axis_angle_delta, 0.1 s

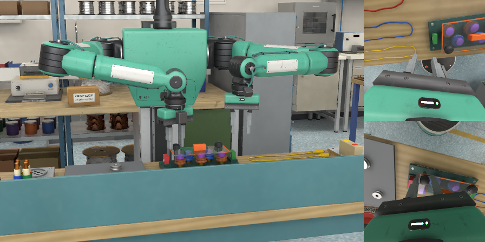R 499 -14 77, 0 0 -100, -45 90 0, 33. L 483 207 112, 0 -1 -100, -24 -97 1, 39. Base. Camera 1965 -222 500, -96 15 -23, 15 99 0

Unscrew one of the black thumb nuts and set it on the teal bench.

right position: 0.0 0.0 0.0; rotation: 0.00 0.00 -1.00 28.6
left position: 0.0 0.0 0.0
base: 0.0 0.0 0.0
